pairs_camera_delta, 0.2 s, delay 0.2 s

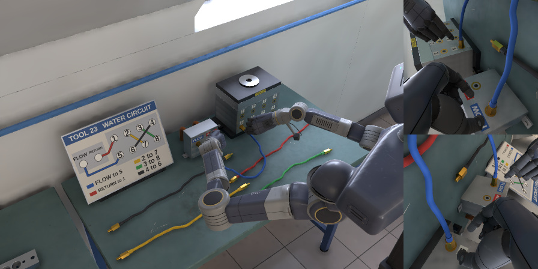R 216 -31 1729, -41 -3 91, -81 47 -35, 19, tips 15 23 125, 15 71 125, 6 43 74, -10 40 66, -22 40 59. L 20 41 1610, -52 2 85, -81 29 -50, 19, tips 15 -23 125, 15 -71 125, 6 -43 74, -10 -40 66, -22 -39 59. Base. Camera 1220, 0 -75 -67

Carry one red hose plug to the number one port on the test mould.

R: position x=+0 y=+1 z=-2 rotation rx=+0.0 ry=+0.0 rz=+0.1 grip=+1 thumb thumb_x=+0 thumb_y=+0 thumb_z=+0 index index_x=+0 index_y=+0 index_z=+0 middle middle_x=+0 middle_y=+0 middle_z=+0 ring ring_x=+0 ring_y=-1 ring_z=-1 little little_x=+0 little_y=+0 little_z=+0 | L: position x=+1 y=-1 z=-2 rotation rx=+0.0 ry=-0.1 rz=+0.0 thumb thumb_x=+0 thumb_y=+0 thumb_z=+0 index index_x=+0 index_y=+0 index_z=+0 middle middle_x=+0 middle_y=+0 middle_z=+0 ring ring_x=+0 ring_y=+0 ring_z=+0 little little_x=+0 little_y=+0 little_z=+0 | base forward=+0 left=+0 turn_left=+0.0
